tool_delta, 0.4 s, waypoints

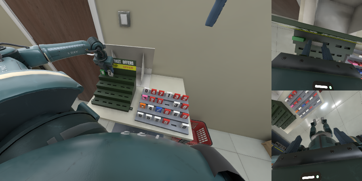R 158 21 126, 0 100 0, 80 0 -60, 110. L -187 375 542, 8 94 32, 97 0 -23, 35. Base. Head 37 47. Camera 560, 0 73 68, 100 0 0

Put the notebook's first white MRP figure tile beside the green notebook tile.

R500500500 L496500510500500500465 B500500500 E499499
